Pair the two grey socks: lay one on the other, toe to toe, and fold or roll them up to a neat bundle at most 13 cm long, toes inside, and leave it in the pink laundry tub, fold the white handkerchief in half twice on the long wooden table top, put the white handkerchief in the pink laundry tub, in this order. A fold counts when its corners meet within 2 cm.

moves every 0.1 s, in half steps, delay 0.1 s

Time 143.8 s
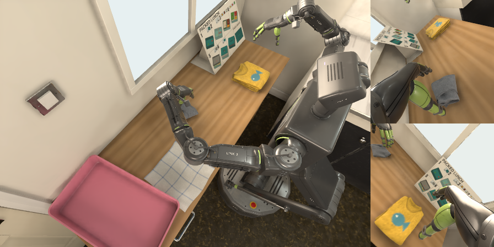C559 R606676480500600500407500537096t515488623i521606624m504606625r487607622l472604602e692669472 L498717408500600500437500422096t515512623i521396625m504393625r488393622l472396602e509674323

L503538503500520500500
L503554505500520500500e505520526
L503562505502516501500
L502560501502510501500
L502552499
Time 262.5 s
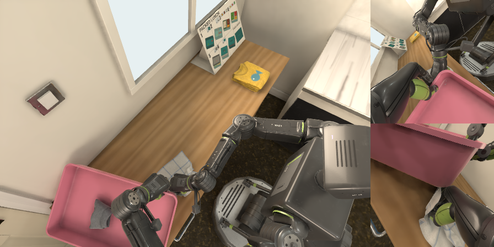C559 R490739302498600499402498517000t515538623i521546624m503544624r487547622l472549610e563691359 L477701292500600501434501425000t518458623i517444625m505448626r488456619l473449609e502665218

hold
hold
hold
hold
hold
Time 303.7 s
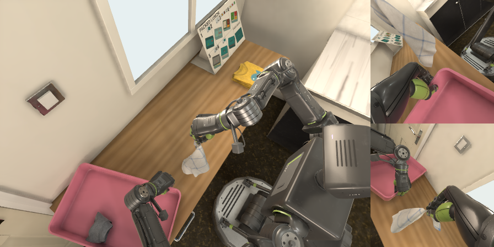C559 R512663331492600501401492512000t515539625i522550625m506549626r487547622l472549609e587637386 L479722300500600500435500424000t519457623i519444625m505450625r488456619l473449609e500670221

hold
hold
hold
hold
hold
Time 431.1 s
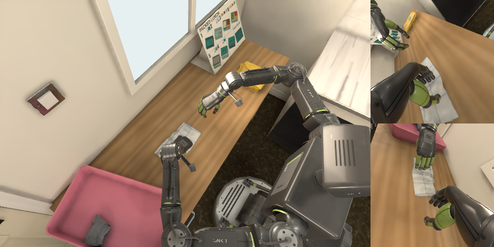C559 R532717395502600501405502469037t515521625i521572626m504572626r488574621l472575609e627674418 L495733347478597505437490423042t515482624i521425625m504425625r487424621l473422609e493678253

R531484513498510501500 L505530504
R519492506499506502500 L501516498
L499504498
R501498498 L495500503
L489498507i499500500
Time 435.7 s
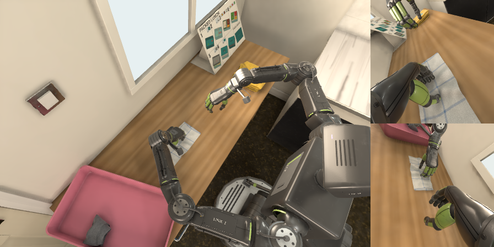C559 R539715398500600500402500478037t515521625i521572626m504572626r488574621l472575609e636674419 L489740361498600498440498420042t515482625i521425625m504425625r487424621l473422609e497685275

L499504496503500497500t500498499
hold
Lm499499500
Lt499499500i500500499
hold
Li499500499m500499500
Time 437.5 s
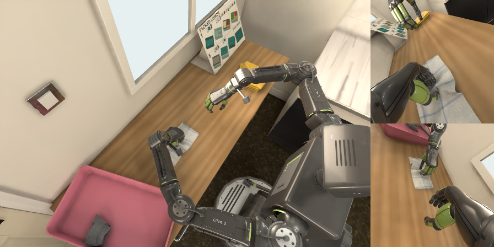C559 R539715398500600500402500478037t515521625i521572626m504572626r488574621l472575609e636674419 L488740361500600500440499420022t514474625i521436625m504438626r487438621l472438609e497686274

Lt501494500i500505500m500506500r500505500l500505500
Lt500493500i500507500m500506500r500505500l500505500
Lt500493500i500507500m500506500r500505500l500505500
Lt500492499i500507499m501506499r500505500l501505500
Lt500492499i500507499m501506499r500505500l501505500
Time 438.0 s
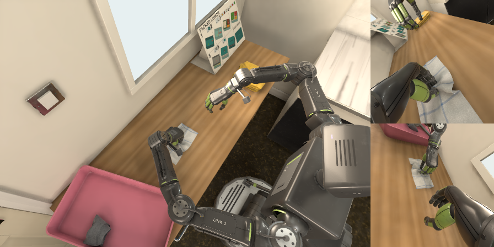C559 R539715398500600500402500478037t515521625i521572626m504572626r488574621l472575609e636674419 L488740361500600500440500420007t515467625i521444626m503447626r487446622l472446609e497686274

Lt500492499i500506499r500505500
Lt500497499i500505499m500504500r500504500
Lt501490497m500503498l500501500
Lt502479493i499510496m500506497
Lt503469487i498515493m501508495
Lt504467485i498516492m501509495
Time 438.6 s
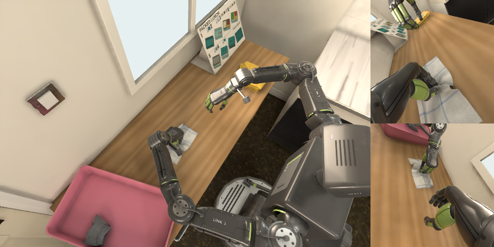C559 R539715398500600500402500478037t515521625i521572626m504572626r488574621l472575609e636674419 L489740361500600500440500420000t515464625i522450626m504451626r487453622l473451609e497686274

hold
hold
hold
hold
hold
hold
L501506496
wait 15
L501502498
L501498498
L501496498
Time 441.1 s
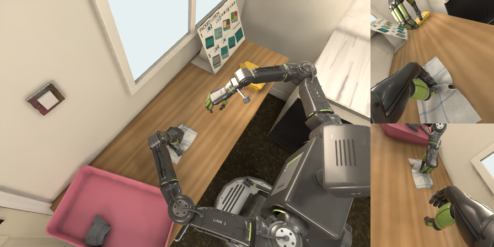C559 R539715398500600500402500478037t515521625i521572626m504572626r488574621l472575609e636674419 L489740361500600500440500420000t514463625i519448626m504451626r487453622l473451609e497686274

L501490496
L501478496
L501468496
L501464498
L501464498
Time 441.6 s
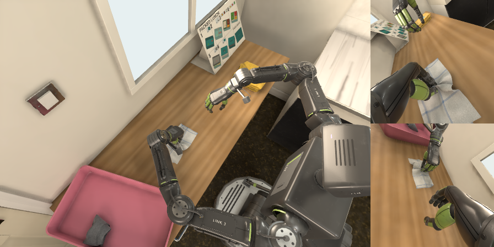C559 R539715398500600500402500478037t515521625i521572626m504572626r488574621l472575609e636674419 L489735361500600500440500420000t514463625i518448626m504451626r487453622l473451609e497684274

L501464498
L501466496
L501478498
hold
hold
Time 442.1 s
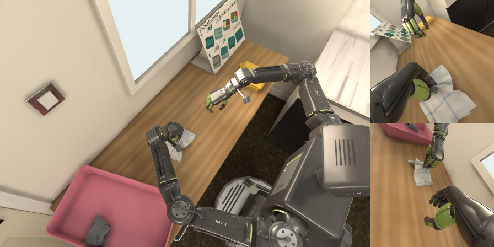C559 R539715398500600500402500478037t515521625i521572626m504572626r488574621l472575609e636674419 L488728361500600500440500420000t514463625i518448626m504451626r487453622l473451609e496681274

hold
hold
L494480486e497484489
L485460475
L478446468
L477442466502502501500
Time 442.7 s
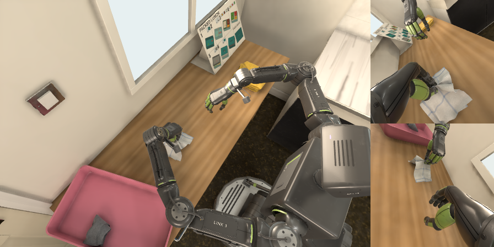C559 R539715398500600500402500478037t515521625i521572626m504572626r488574621l472575609e636674419 L486723358500600500440500420000t514463625i518448626m504451626r487453622l473451609e496678272

L475444465
L477446466
L480450469
L483456474
L485466479
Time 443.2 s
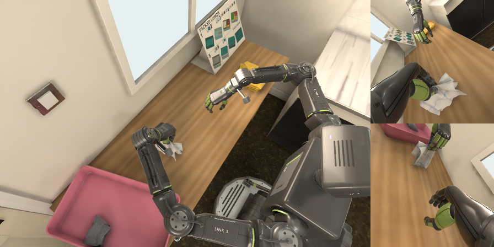C559 R539715398500600500402500478037t515521625i521572626m504572626r488574621l472575609e636674419 L480708350500600501440501420000t514463625i518448626m504451626r487453622l473451609e495672266

L492476485e501480496
L497486491e500488500
hold
hold
hold
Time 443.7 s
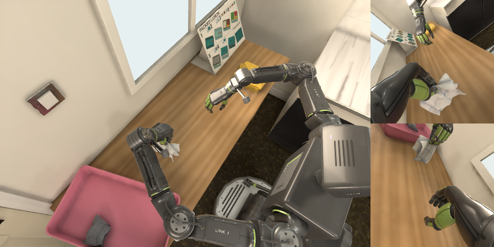C559 R539715398500600500402500478037t515521625i521572626m504572626r488574621l472575609e636674419 L478704347500600500440500420000t514463625i518448626m504451626r487453622l473451609e495669265

hold
hold
L502498499
hold
hold
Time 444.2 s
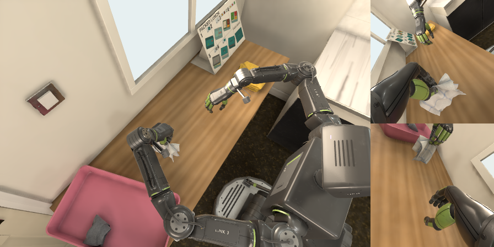C559 R539715398500600500402500478037t515521625i521572626m504572626r488574621l472575609e636674419 L478704347500600500440500420000t514463625i518448626m504451626r487453622l473451609e495669265

hold
hold
hold
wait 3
R517494505 L511506512
R534490512500502500500 L522516523
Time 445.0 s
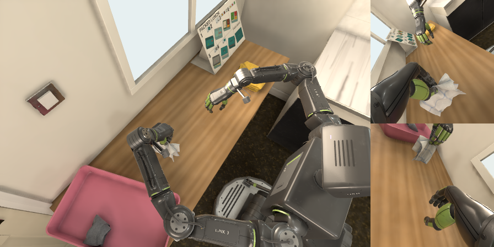C559 R539715398500600500402500478037t515521625i521572626m504572626r488574621l472575609e636674419 L478704347500600500440500420000t514463625i518448626m504451626r487453622l473451609e495669265

R547488518500506500500 L530524532
R551488519500506500500 L531526536498500501500
R552488522500506500500 L532526539495500503500
R550488521 L530526538494500505500
R549488519501504498500 L532524539494500505500e511498539
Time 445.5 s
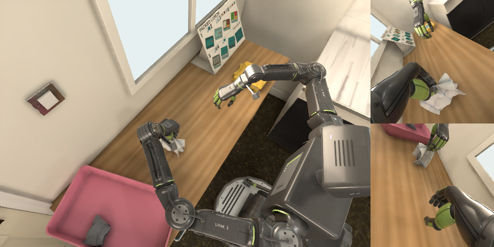C559 R551713403500600500402500482037t515521625i521572626m504572626r488574621l472575609e648674418 L485711356499600498440498420000t514463625i518448626m504451626r487453622l473451609e496672271

R547488516501506498500 L534522539494500507500
R540488514 L532522539494500507500
R530492511500502500500 L533524537492500506500
R515494505500502500500 L532524539491500508500
L532526539491498508500
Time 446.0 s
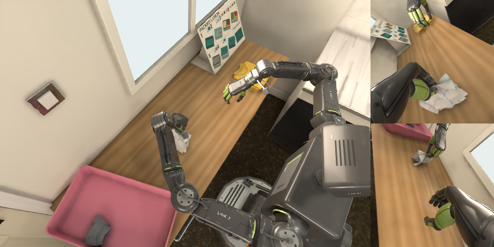C559 R562710408500600500401500486037t515521625i521572626m504572626r488574621l472575609e660674416 L493718367494599491440489421000t514463625i518448626m504451626r487453622l473451609e500672283

L531528536489500507500
L530530534489500509500
L532532534488500511500
L530536534488500511500
L530536534487500509500
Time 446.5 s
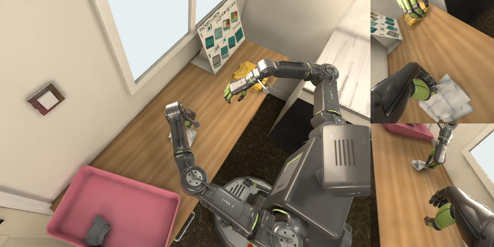C559 R563710409500600500401500486037t515521625i521572626m504572626r488574621l472575609e660674416 L501726378486597481442476422000t514463625i518448626m504451626r487453622l473451609e508674297

L528534531487500509500
L526528526491500510500
L519522520494500507500
L510512509497500503500
hold
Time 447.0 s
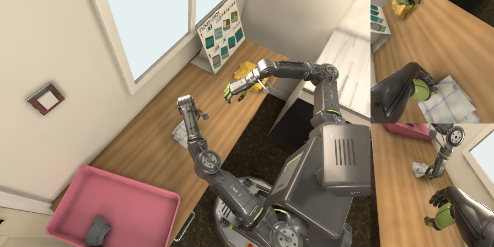C559 R563710409500600500401500486037t515521625i521572626m504572626r488574621l472575609e660674416 L507735386478593471444464425000t514462625i518448626m504451626r487453622l473451609e521677312

L501496496
L501496496
hold
L504500501
L505504504
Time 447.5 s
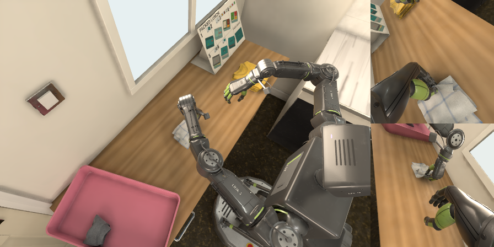C559 R563710408500600500401500486037t515521625i521572626m504572626r488574621l472575609e660674416 L508735387478593470444463426000t514462625i518448626m504451626r487453622l473451609e522677313

R501498498 L507506504
L507504504
L506502502
hold
hold
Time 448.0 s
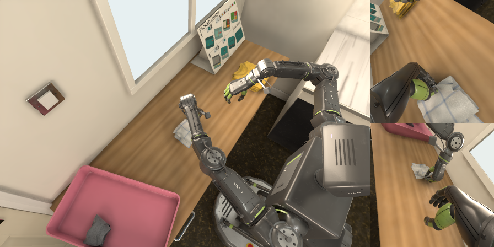C559 R563710409500600500401500486037t515521625i521572626m504572626r488574621l472575609e660674416 L509737388478593470444463426000t514462625i518448626m504451626r487453622l473451609e525679315

hold
hold
hold
L499496496
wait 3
Lt504473488i501515494m500506496r500498500l499498500
Lt502491496i502500499m499493499r500492500l497489501
Lt501512499i503481501m500483500r498474502l498479501
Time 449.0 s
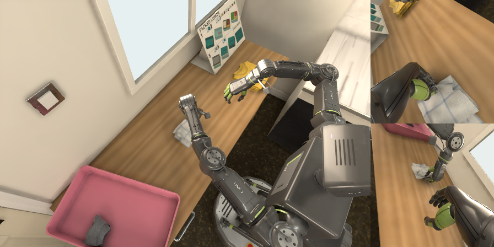C559 R563710409500600500401500486037t515521625i521572626m504572626r488574621l472575609e660674416 L509737388478593471444463426000t514462625i519448626m504451626r487452622l472451609e524678315

Lt501520500i502478500m500480500r499472501l500478500
Lt500523501i501483499m501486500r501482499l502485499
Lt500512501i500491499m500489500l501491499
Lt500503500i500497499l501495499
Li500499500
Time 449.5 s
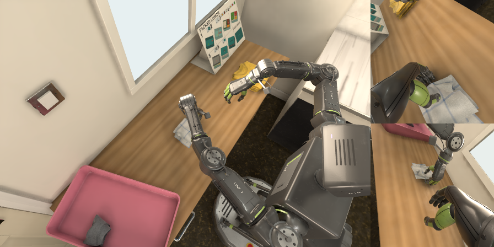C559 R563710409500600500401500486037t515521625i521572626m504572626r488574621l472575609e660674416 L509737388478593471444463426039t515482624i521426625m504428625r487425622l472425609e524678315

Lm500499500l501499500
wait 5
L501496496
L501492496
L501480496
L501464496
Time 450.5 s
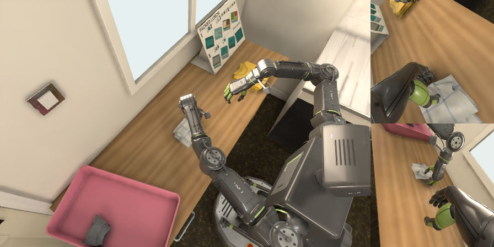C559 R563710409500600500401500486037t515521625i521572626m504572626r488574621l472575609e660674416 L509736388478593471444463426041t515481624i521425625m504425625r488424621l472422609e524678315

R489498495500496500500 L498448491e495466494
R469502491501488498500 L495436482504502499500
R451506488501482496500 L489444467509502498500
R442508485502480494500 L481468451514502496500
R437506486501478496500e426496509 L479484437518504495500
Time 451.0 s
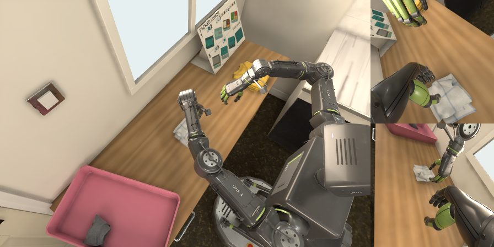C559 R557711407502600500402502478037t515521625i521572626m504572626r488574621l472575609e653674418 L508724385478594474443466425041t515481624i521425625m504425625r488424621l472422609e517670308

R436506485503474497500e419492505 L477494429520504496500
R434506485503474497500 L478498427522504496500e437508396
R432508484503474497500 L479500431520504496500e452508400
R436512485501476496500 L481500438518504495500
R446524486501480496500 L486502450514504496500
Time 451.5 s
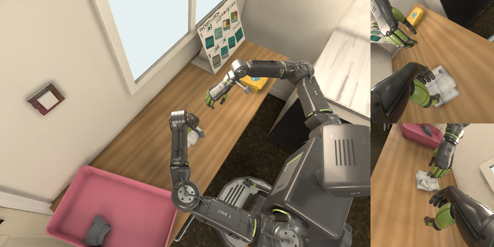C559 R539713404505600503410506456037t515521625i521572626m504572626r488574621l472575609e630673418 L502723368481598493439482423041t515481624i521425625m504425625r488424621l472422609e499670280

R459532490503484497500 L490500464511502497500
R481534494 L496500480
R496530499
R502516501499500502500
hold
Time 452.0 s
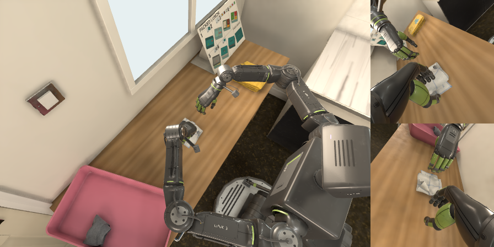C559 R530722402508600505416509446037t515521625i521572626m504572626r488574621l472575609e619676416 L500724360483599501438490422041t515481624i521425625m504425625r488424621l472422609e495673268

hold
hold
R484500491 L503504497501500502500
R467504484 L506512495
R456506479 L507516492503500503500
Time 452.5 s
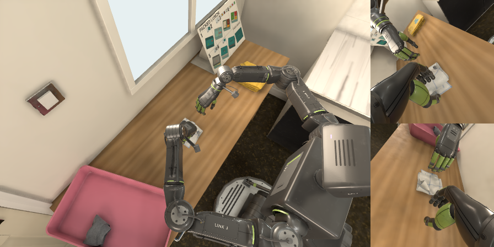C559 R528723402507600504416509446037t515521625i521572626m504572626r488574621l472575609e618677416 L500724360482598501438490422041t515481624i521425625m504425625r488424621l472422609e495673268

R452506478 L509516492505502504500
R453508476 L509518492505502506500
R455514476 L509520492
R463524479 L508520494501500502500
R470534481e467512484 L505518497503500503500
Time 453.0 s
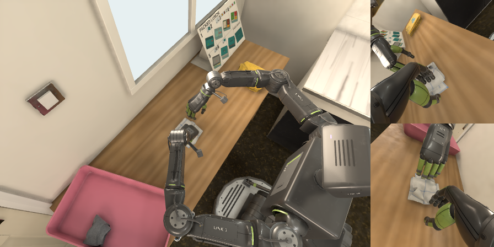C559 R516726396508600504416509446037t515521625i521572626m504572626r488574621l472575609e605679411 L502729359479598504437490423041t515481624i521425625m504425625r488424621l472422609e494675265

R479540486e479516487 L503516497
R489542488e486518492 L503514497
R495538490 L502510499
R497526495 L502506499
R499512496 L502502501
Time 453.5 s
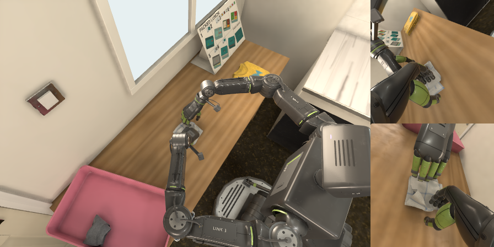C559 R510737392508600505416509446037t515521625i521572626m504572626r488573621l472575609e600683408 L503734358478597506437490423041t515481624i521425625m504425625r488424621l472422609e494678264

hold
Ri500501500m500501500
hold
Ri500502500
L501496498
Rm500502500
Ri501502500 L500496500
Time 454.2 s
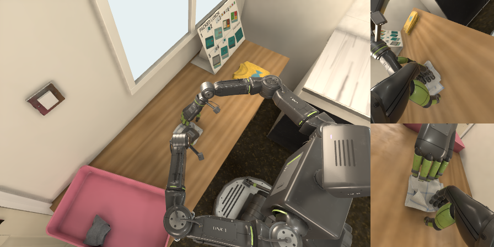C559 R510738392507600504416508446036t515521625i521571625m504572625r488573621l472575609e600684408 L503735358478597506437490423041t515481624i521425625m504425625r488424621l472422609e494678265

hold
Ri501503501
hold
R502500499
R502502499 L502504499
R502504499i500502500m500500501 L505514497e500498500
R502506499 L505518497e501502504
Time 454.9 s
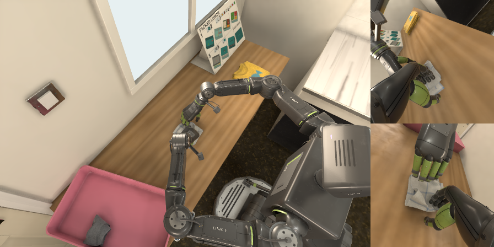C559 R510738392507600504416508446037t515521625i521572626m504573625r488573621l472575609e600684408 L503735359478597506437490423041t515481624i521425625m504425625r488424621l472422609e494678265

Ri500503500 L502516499
L501512498
Rr500499500
L497498497
L494498492
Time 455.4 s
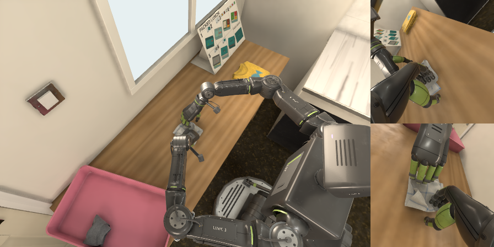C559 R510739392507600504416508446036t515521625i521572625m504572625r488573621l472575609e600684408 L503739358478597506437490423041t515481624i521425625m504425625r488424621l472422609e494679265

L491500487
L490500485
L490498485
Rr500501500 L490498485i499500500
Ri499503501m501501500 L489500486
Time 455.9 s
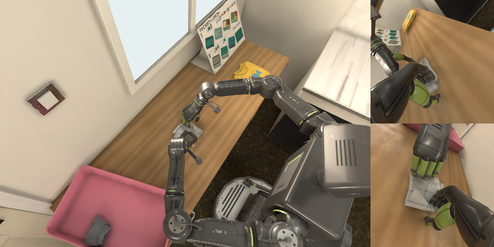C559 R510739392507600504416508446037t515521625i521572625m504572625r488573621l472575609e600684408 L501739355478597506437490423041t515481624i521425625m504425625r488424621l472422609e494679262

L489500486
L493498489
Li501501500
hold
Ri500504501
Rm499501501
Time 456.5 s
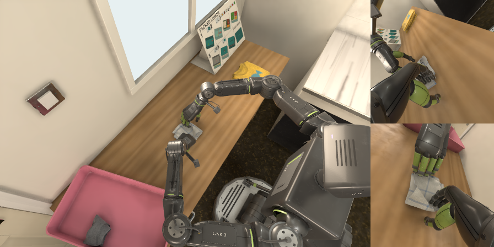C559 R510738392507600504416508446037t515521625i520572626m505572625r488573621l472575609e600684408 L499739352478597506437490423041t515481624i521425625m504425625r488424621l472422609e494680259

Ri501504501 L501498498
L501496498
Ri501504500 L500482500
L501468502
L509468511503504497500
L519478520505510491500
L524490526506512487500
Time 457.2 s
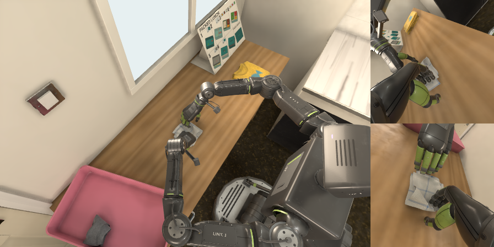C559 R510738392507600504416508446037t515521625i521573625m504572625r488573621l472575609e600684408 L499734354479597507436491423041t515481624i521425625m504425625r488424621l472422609e494678260

L524500530508514488500
Rm500502500 L518516524507510492500e504516522
L512528516504506495500
L507528506501504496500
Ri500503501 L504522501
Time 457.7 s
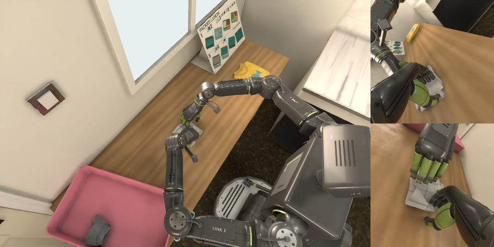C559 R510739392507600504416508446037t515521625i521573625m504573625r488573621l472575609e600684408 L504736360488598513429501430041t515481624i521425625m504425625r488424621l472422609e495683265

L502514499
hold
Rm500501501
hold
Ri500502500
Lt500494500i500506500m500506500r500506500l500506500
Lt500488500i500512500m500512500r500512500l500512500
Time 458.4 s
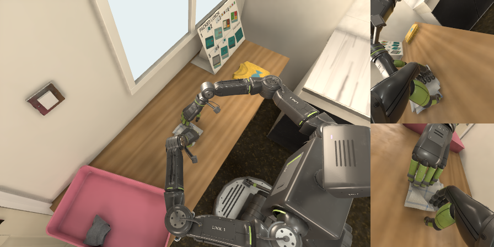C559 R510738392507600504416508446037t515521625i521573626m504573625r488573621l472575609e600684408 L505740361489599513428502431041t515481624i521425625m504425625r488424621l472422609e495685266

Lt500497500i500501500m500501500r500506500l500506500
Lt501487498i499506499m500503499r500505500l500505500
Lt502478493i499511497m500506498r500504500l500504500
Lt503472490i499516495m500510497
Lt502483494i500510497m500507498r500504500l500504500
